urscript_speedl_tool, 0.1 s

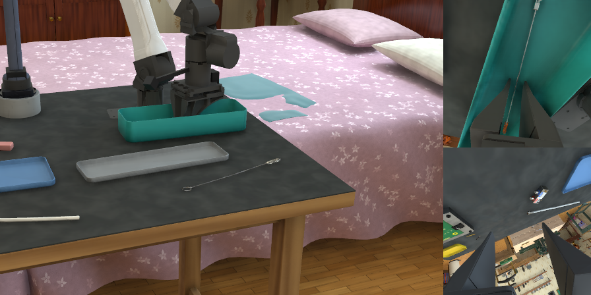R -699 467 1212, 50 77 -39, 83 -28 49, 75. L -71 584 1543, 0 100 0, -57 0 82, 21. Camera 600, 1 38 92, 100 -4 0

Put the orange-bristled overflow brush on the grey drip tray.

speedl(in_tool([0.000, 0.000, 0.000, 0.00, 0.00, 0.00]), a=5) # right
rq_move(0) # right
speedl(in_tool([0.000, 0.000, 0.000, 0.00, 0.00, 0.00]), a=5) # left
rq_move(200) # left
